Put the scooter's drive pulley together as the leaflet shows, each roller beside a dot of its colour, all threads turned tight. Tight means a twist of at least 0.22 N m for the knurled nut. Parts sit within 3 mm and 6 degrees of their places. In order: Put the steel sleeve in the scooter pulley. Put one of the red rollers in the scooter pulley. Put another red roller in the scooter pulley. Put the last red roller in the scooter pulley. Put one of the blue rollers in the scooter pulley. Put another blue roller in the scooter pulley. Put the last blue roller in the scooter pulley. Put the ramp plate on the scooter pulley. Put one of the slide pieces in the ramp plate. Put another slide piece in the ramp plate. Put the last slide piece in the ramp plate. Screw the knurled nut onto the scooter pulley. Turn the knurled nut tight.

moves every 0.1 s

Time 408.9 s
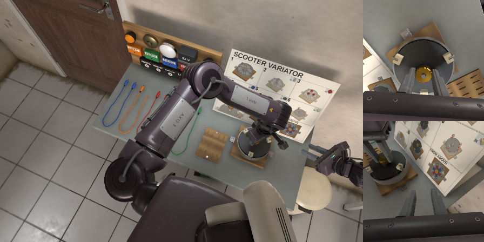C565 R618745332457566562582500557029e638661222 L572754343500600501409500457033e509641344

L499499500499529500500
L499499500500512500500
hold
hold
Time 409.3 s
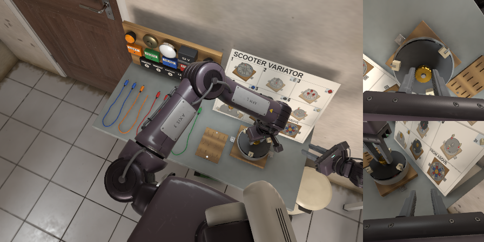C565 R618745332457566562582500557029e638661222 L572754343499600500403500474033e510640343

L499499500500512499500
L499499500500521499500
L499499500500515500500
hold
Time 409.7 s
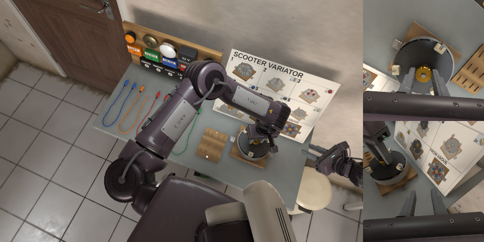C565 R618745332457566562582500557029e638661222 L572754343500600500400500493033e511638342

L500499499500501500500
hold
L499499500500500500511
hold
hold
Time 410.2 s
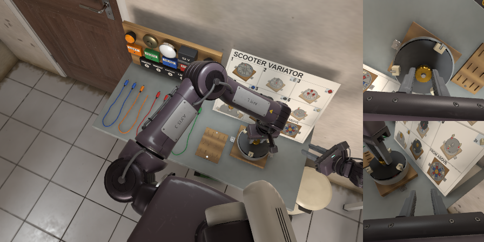C565 R618745332457566562582500557029e638661222 L572754343500600500400500494032e511638342

hold
hold
hold
L498498499
L498492499
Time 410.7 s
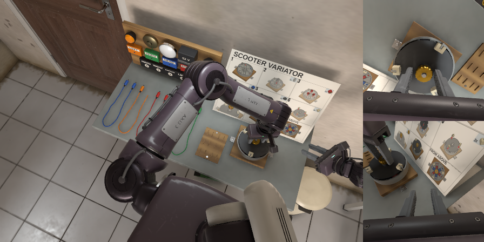C565 R618745332457566562582500557029e638661222 L572753344499600500400499494044e511638342

L496485499500500498537
L490480499500500493500
L483478499501500488500
L478479499501500485500
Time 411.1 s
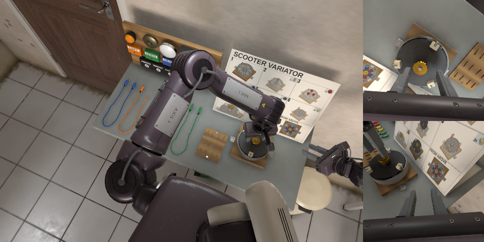C565 R618745332457565562582500557029e638661222 L568746343509600501401509494059e500631347

L476480498501500483500
L475481497502500482500
L476481497502500482500
L477481497501500482500
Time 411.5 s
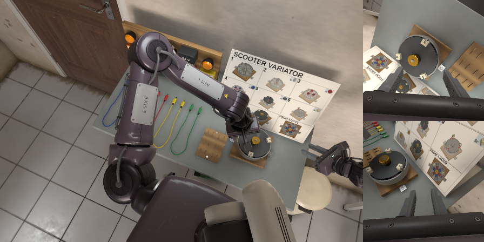C565 R617745332457566562582500557029e638661222 L559738343532595503406533495081e474627353

L476482497501500483500e433513505
L476482498501500483500e428523500
L476482498501500483500e428527492
L480485498501500486500e448513487
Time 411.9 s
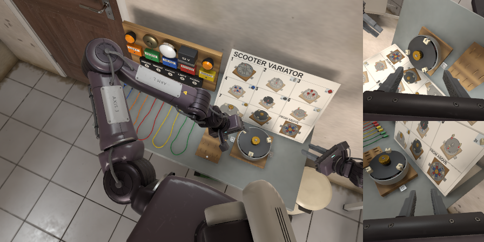C565 R617745332457566562582500557029e638661222 L548729342559581505420559496081e443635353

L487489498501500490500e478487488
L494494499500500495500e497482493
Le502491498
L500500500
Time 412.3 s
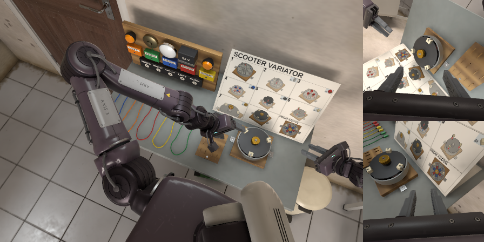C565 R618745332457566562582500557029e638661222 L545726341566575505425567496081e437631349

L499499500
hold
hold
hold
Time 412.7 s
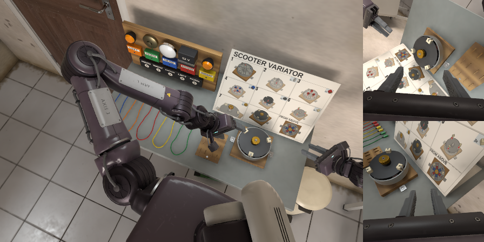C565 R617745332457566562582500557029e638661222 L544726341566575505425566496081e437631349

hold
hold
hold
hold
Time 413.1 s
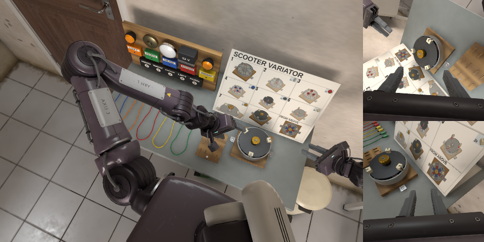C565 R618745332457566562582500557029e638661222 L545726341566575505425566496081e437631349

hold
hold
hold
hold
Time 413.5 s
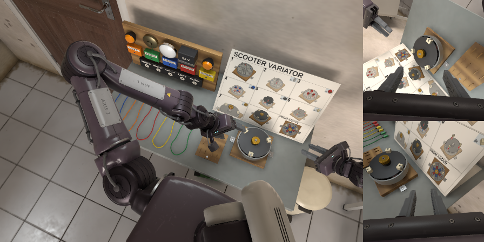C565 R617745332457566562582500557029e638661222 L545726341566575505425566496081e437631349

done
